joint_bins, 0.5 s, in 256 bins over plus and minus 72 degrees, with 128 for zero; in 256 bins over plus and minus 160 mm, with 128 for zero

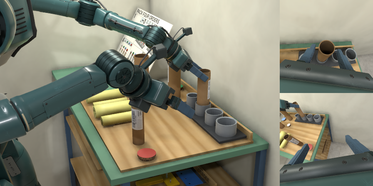R joints -3 66 7 117 -99 54 -15, 474 -328 261, 64 44 -64, 57 -82 0, 110. L joints 71 22 -87 71 30 -50 -116, 692 93 170, 76 -8 -64, -11 -99 0, 63. Torso joints 480. Base. Camera 265 -1173 656, 15 91 -38, 98 -17 -3

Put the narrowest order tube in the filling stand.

128 128 128 128 128 128 128 255 127 148 127 186 121 106 138 148 128 128 128 128
